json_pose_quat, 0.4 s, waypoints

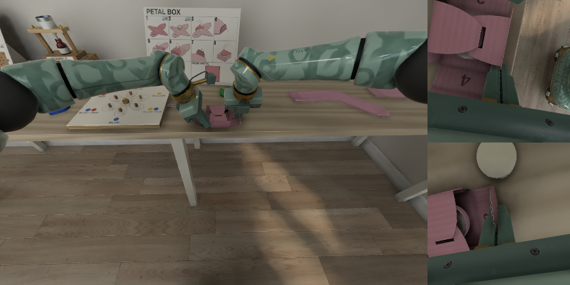R 688 -102 22, 35 -4 -94, 0 -100 4, 1. L 642 15 23, 6 -44 -90, -100 1 -7, 1. Base. Head -1 48. Camera 237 -1 378, 66 -1 -75, -2 -100 0
{"right": {"position": [0.688, -0.102, 0.022], "rotation": [0.019, 0.984, 0.003, 0.179], "gripper": 0.001}, "left": {"position": [0.642, 0.015, 0.023], "rotation": [0.135, 0.681, -0.696, 0.182], "gripper": 0.001}, "base": [0.000, 0.000, 0.000], "head": [-0.019, 0.842]}

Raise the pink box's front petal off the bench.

{"right": {"position": [0.688, -0.091, 0.042], "rotation": [-0.074, 0.981, -0.015, 0.179], "gripper": 0.000}, "left": {"position": [0.642, 0.014, 0.023], "rotation": [0.135, 0.680, -0.697, 0.183], "gripper": 0.000}, "head": [-0.017, 0.841]}
